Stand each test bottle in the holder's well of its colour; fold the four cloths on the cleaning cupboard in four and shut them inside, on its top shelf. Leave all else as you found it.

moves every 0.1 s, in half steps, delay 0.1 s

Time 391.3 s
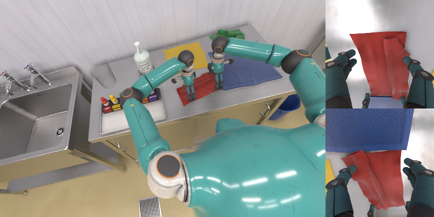C559 R544686395500600498518498402107t500437646i512561647m488561647e611634363 L506687381500600499482502598107t500563646i512439647m488439647e447628335

R503502497t500506500i500488500m500488500 L496500493t500494500i500511500m500511500
R503502497t500506500i500487500m500488500 L494500493t500494500i500511500m500511500
R502500498t500508500i500488500m500489500 L497500495t500493500i500511500m500511500
R502500498t500508500i500488500m500488500 L497500495t500492500i500511500m500511500
R501500496t500509500i500488500m500488500 L496500493t500491500i500512500m500512500
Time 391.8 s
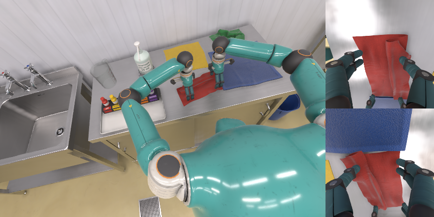C559 R545686394500600498518498402080t500446646i512543646m488545647e612634363 L505686379500600499482501598081t500553646i512455647m488455647e445628334

R501500496t500509500i500495500m500490500 L496500493500498502500t500491500i500510500m500510500
R502500498t500509500i500495500m500495500 L497500495t500491500i500505500m500505500
R502500498t500509500i500497500m500496500 L497500495t500491500i500504500m500504500
R502500498t500504500i500499500m500499500 L496500493t500489500
R502500498t500506499i500494499m500493499 L496500493t500495499i500507499m500507499
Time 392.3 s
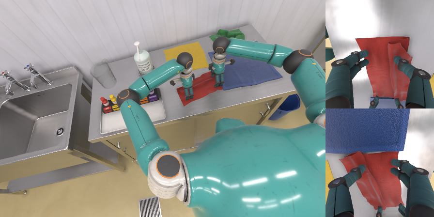C559 R545686394501600498518498402056t500460646i512533647m488533647e612634363 L504686377499600499482501598056t500540646i512467647m488467647e444627333

R502500498t500503500i500499500m500499500 L497500495i500501500m500501500
R502502498t500505500 L497500495t500498500
R502502498t500504500i500498500m500499500 L496500493i500498500m500498500
R502500498t500511498i500492498m500492498 L496500493
R501500496t500502500i500501500m500501500 L497500495t500499500
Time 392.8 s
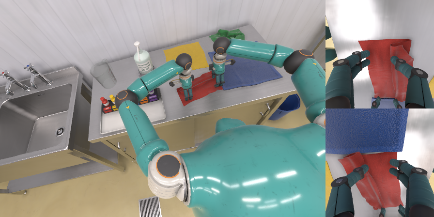C559 R546686393501600498518498402047t500466645i512530646m488530647e613635363 L503686376500600499482501598047t500533646i512470647m488470647e442627332

R503500495 L497500495
L494500493
R502500498 L494500493
R502500498 L497500495
R502500498 L499500494
